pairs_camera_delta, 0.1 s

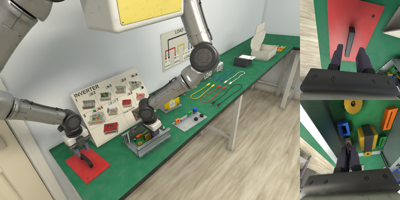R 25 171 962, 24 76 60, -64 -34 69, 8. L -312 228 873, 10 85 51, 67 -44 59, 34. Base. Camera 694, -10 -85 -52

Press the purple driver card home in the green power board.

R: position x=+0 y=+4 z=+2 rotation rx=+0.0 ry=-0.1 rz=+0.1 grip=-8 | L: position x=+0 y=+0 z=+0 | base forward=+0 left=+0 turn_left=+0.0
